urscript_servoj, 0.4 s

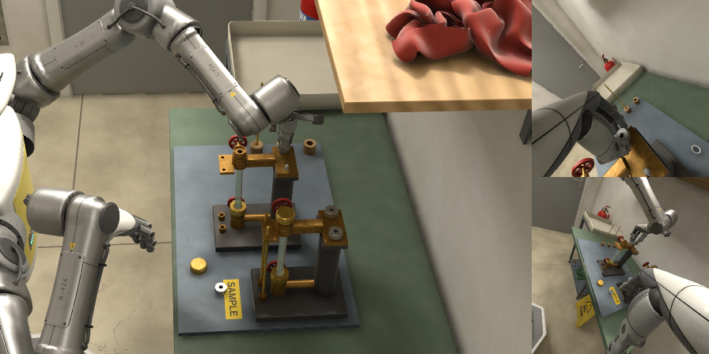R joints 44 89 14 131 -63 93 -153, 313 -261 297, 0 0 -100, 79 61 0, 104, tips 9 -10 133, 25 112 135, 7 113 135, -11 113 131. L joints 128 29 -112 80 111 -97 135, 685 73 258, 0 0 -100, -26 -97 0, 19, tips 16 -33 134, 25 -68 135, 7 -68 135, -11 -44 68. Torso joints 627. Base. Camera 386 -1307 1472, 14 72 -68, 99 -14 5
servoj([0.7648, 1.5578, 0.2493, 2.2947, -1.0995, 1.6197, -2.6663]) # right
rq_move(0) # right
set_thumb([0.009, -0.010, 0.133]) # right
set_index([0.025, 0.112, 0.135]) # right
set_middle([0.007, 0.113, 0.135]) # right
set_ring([-0.011, 0.113, 0.131]) # right
servoj([2.2383, 0.5120, -1.9532, 1.4040, 1.9439, -1.6977, 2.3618]) # left
rq_move(208) # left
set_thumb([0.016, -0.033, 0.134]) # left
set_index([0.025, -0.068, 0.135]) # left
set_middle([0.007, -0.068, 0.135]) # left
set_ring([-0.011, -0.044, 0.068]) # left
set_torso([0.627])
set_base([0.000, 0.000, 0.0000])

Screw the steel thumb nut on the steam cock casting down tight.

servoj([0.7661, 1.5584, 0.2441, 2.2958, -1.1015, 1.6167, -2.6663]) # right
servoj([2.2434, 0.7106, -1.9220, 1.7173, 1.6602, -1.3939, 2.0004]) # left
rq_move(245) # left
set_thumb([0.017, -0.047, 0.130]) # left
set_index([0.025, -0.062, 0.133]) # left
set_middle([0.007, -0.062, 0.132]) # left
set_ring([-0.011, -0.045, 0.063]) # left
set_base([0.000, 0.000, 0.0003])
